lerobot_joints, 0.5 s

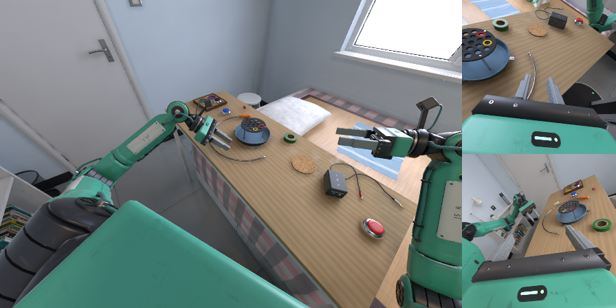R joints 42 19 -11 104 -81 84 -16, 577 -84 222, 1 98 -20, 94 -8 -34, 110. L joints 22 56 -10 118 -79 73 -36, 521 258 96, 24 -78 -58, -95 -31 2, 35. Torso joints 505. Camera 127 38 497, 62 32 -71, 46 -89 0
{"right_j1.pos": 41.5, "right_j2.pos": 19.0, "right_j3.pos": -10.7, "right_j4.pos": 104.5, "right_j5.pos": -81.2, "right_j6.pos": 84.4, "right_j7.pos": -16.5, "right_grip.pos": 100, "left_j1.pos": 21.9, "left_j2.pos": 56.4, "left_j3.pos": -10.4, "left_j4.pos": 117.6, "left_j5.pos": -79.1, "left_j6.pos": 72.5, "left_j7.pos": -36.4, "left_grip.pos": 32, "t1.pos": 504.6}

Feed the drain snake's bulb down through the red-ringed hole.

{"right_j1.pos": 41.5, "right_j2.pos": 19.0, "right_j3.pos": -10.6, "right_j4.pos": 104.5, "right_j5.pos": -81.2, "right_j6.pos": 84.4, "right_j7.pos": -16.5, "right_grip.pos": 100, "left_j1.pos": 26.3, "left_j2.pos": 52.9, "left_j3.pos": -16.7, "left_j4.pos": 114.9, "left_j5.pos": -82.8, "left_j6.pos": 74.7, "left_j7.pos": -38.6, "left_grip.pos": 32, "t1.pos": 504.7}
